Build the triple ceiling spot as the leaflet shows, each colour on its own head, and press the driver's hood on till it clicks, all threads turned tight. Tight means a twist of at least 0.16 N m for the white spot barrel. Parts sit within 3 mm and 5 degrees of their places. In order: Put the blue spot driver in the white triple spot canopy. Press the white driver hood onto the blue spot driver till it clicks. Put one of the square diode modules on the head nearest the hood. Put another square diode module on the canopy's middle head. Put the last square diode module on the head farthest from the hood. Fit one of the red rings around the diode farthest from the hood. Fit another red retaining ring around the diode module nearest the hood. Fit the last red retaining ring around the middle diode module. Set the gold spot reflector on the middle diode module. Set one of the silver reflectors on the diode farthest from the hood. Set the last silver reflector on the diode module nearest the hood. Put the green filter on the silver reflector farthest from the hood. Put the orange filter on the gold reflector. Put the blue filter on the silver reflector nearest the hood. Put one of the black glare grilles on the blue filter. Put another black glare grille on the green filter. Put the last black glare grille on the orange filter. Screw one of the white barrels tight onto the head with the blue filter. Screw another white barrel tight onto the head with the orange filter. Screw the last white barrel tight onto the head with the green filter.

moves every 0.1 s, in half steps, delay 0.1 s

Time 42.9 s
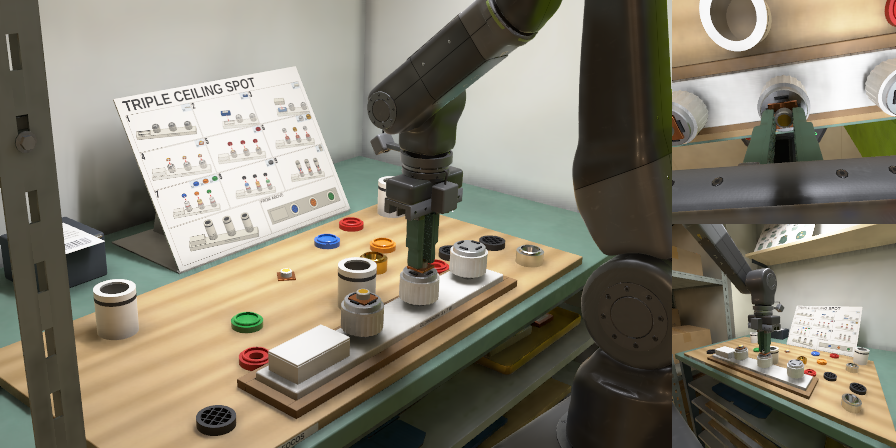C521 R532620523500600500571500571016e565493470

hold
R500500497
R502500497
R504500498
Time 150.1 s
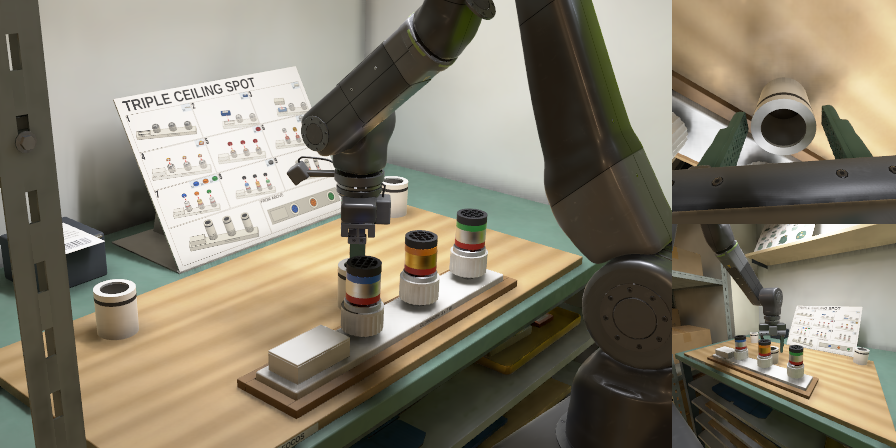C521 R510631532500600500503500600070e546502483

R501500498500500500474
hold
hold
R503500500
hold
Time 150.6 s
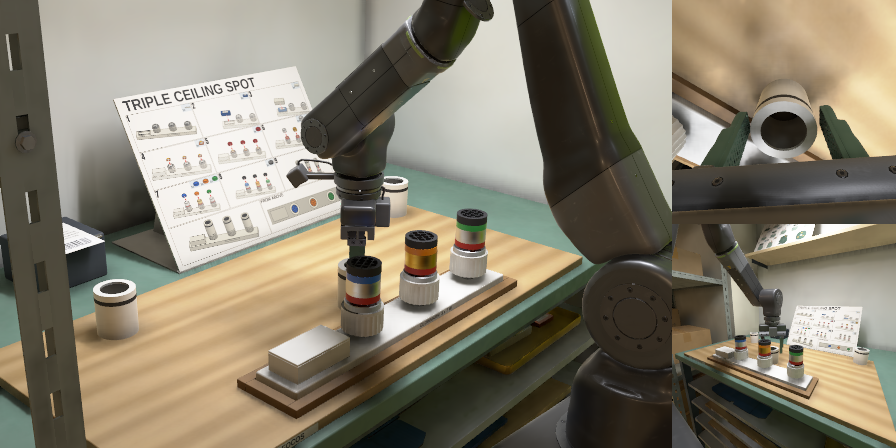C521 R510631532500600500503500600055e545502483

hold
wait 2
R501480498
R502456497
R502430491500494500500
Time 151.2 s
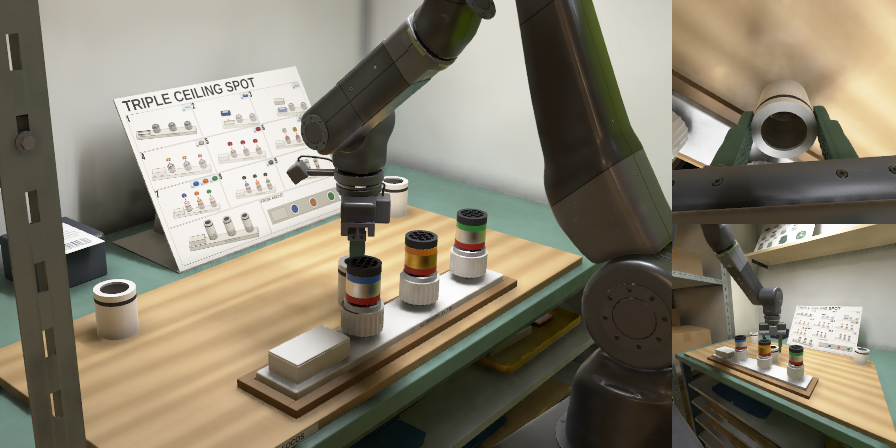C521 R510627532500600500503500600055e548501481

R502416484500488500500
R501412471500484500500
R502414457500484500500
R503420442500484500500
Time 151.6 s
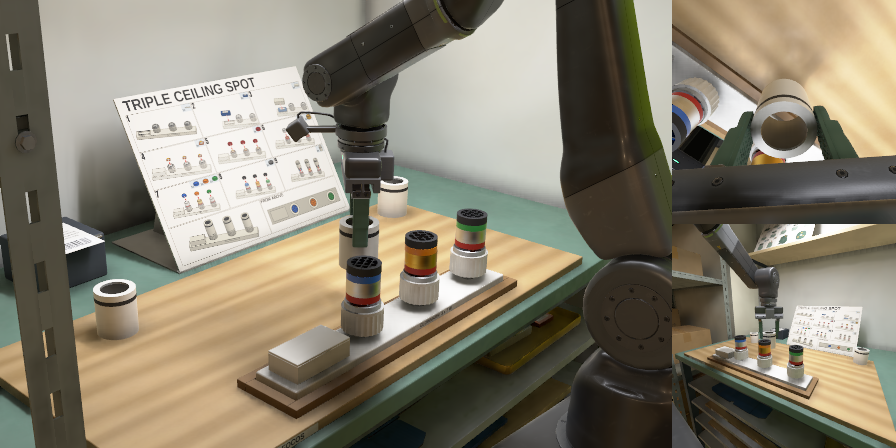C521 R510608526500600500492500600055e559494470

R502428430500484500500
R502440420498486499500
R505448416498486499500
R503462422500484500500
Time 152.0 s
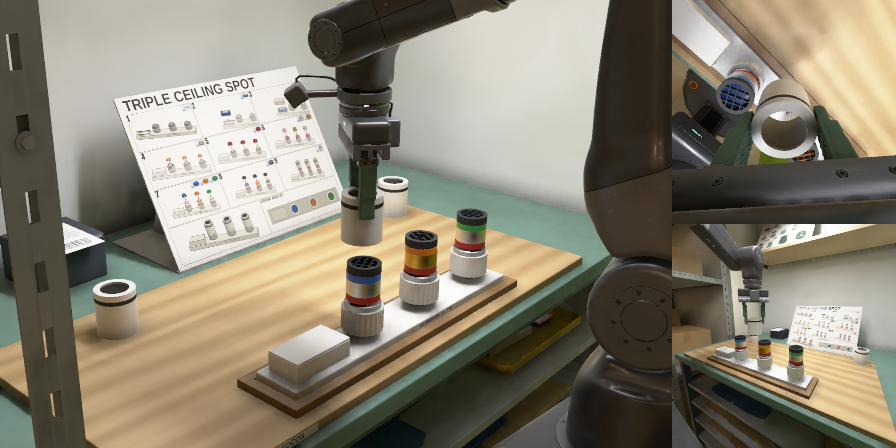C521 R510595510500600501481499598055e572490458

R503476432499484502500
R501500456497486500500
R501518478498486499500
R500516493
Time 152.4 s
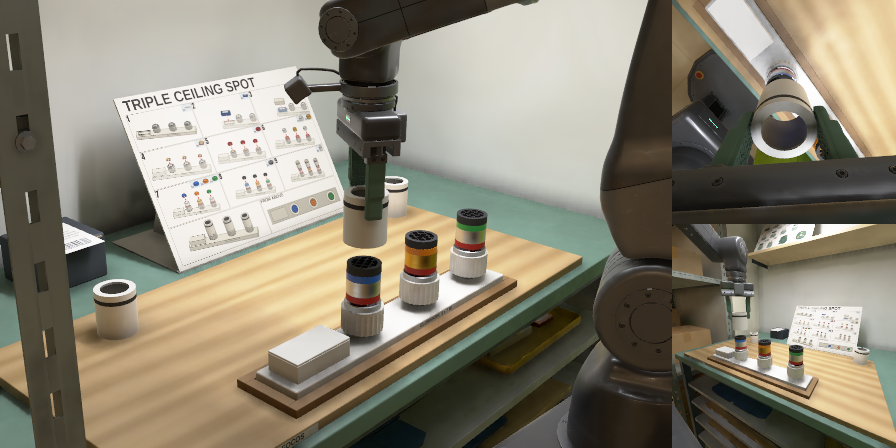C521 R511594499500600500470500595055e578490454

hold
hold
hold
R500512500
R500524500
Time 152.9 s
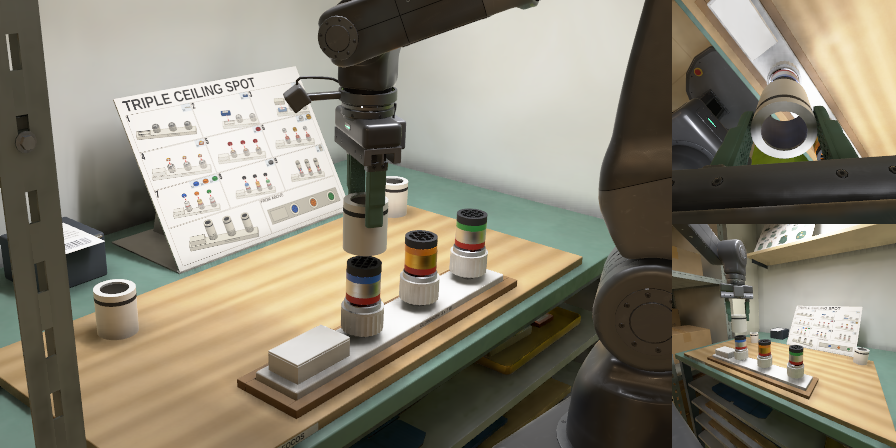C521 R511594499500600500469500595055e577490455

R500528500
R500526500
R500532500
R503540500
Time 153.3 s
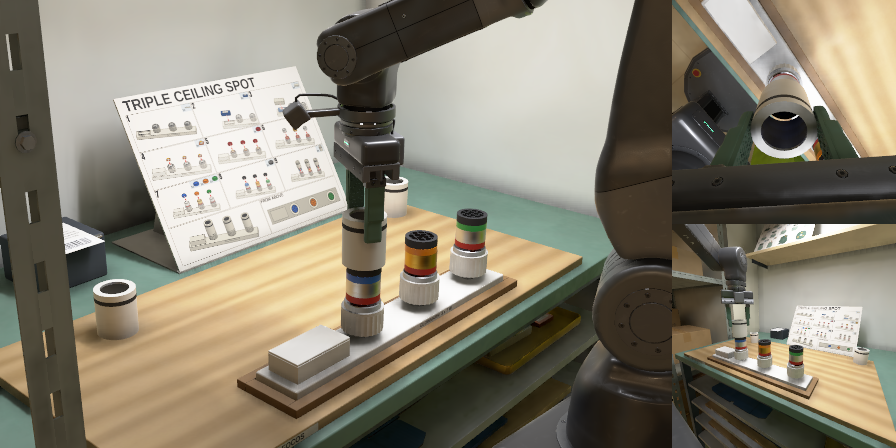C521 R510600499500600500469500595055e574490456

R503542500
R502538501
R500532500
R501524498
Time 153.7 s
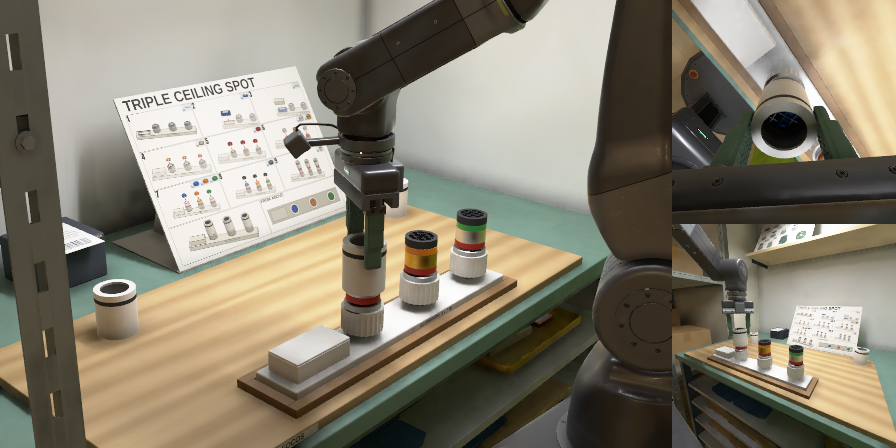C521 R511609499500600500469500595055e568491458

R501518498
R502512501
hold
R500502500
